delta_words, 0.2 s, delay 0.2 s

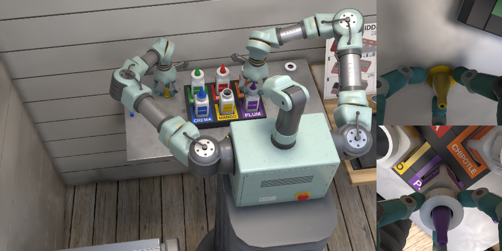R 213 1342 1123, -1 100 1, 90 0 43, 40, tips 0 -26 145, 27 15 145, -24 15 145. L -118 1470 1224, 0 100 0, 82 0 -58, 34, tips 0 26 147, 21 -12 146, -22 -13 147. Base. Camera 1497, -2 81 58, 100 2 0

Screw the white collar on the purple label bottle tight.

R down 3 away 2 cw 62 close 15t500527487i467480479m530481482 L right 0 open 1t500500500i500500500m500500500 B500500500
